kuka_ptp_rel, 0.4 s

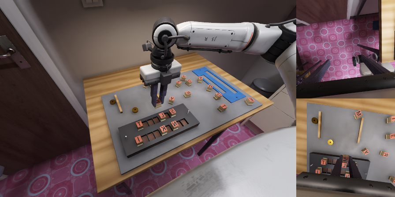R joints 97 50 -91 112 -83 91 63, 420 -207 93, -1 2 -100, -2 -100 -2, 23. L joints 66 71 -45 123 96 -112 51, 350 330 140, 0 0 -100, 0 -100 0, 128. Torso joints 291. Base. Head -25 47. Camera 142 -34 459, 62 -29 -73, -42 -91 0

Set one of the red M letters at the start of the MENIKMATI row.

R: PTP_REL {A1 2.35, A2 10.80, A3 -2.24, A4 8.57, A5 3.26, A6 -1.52, A7 36.63}
R: GRIP(0.0)
L: PTP_REL {A1 -0.23, A2 0.12, A3 -0.09, A4 0.04, A5 -0.18, A6 0.27, A7 -0.12}
SET_torso({t1 1.4})
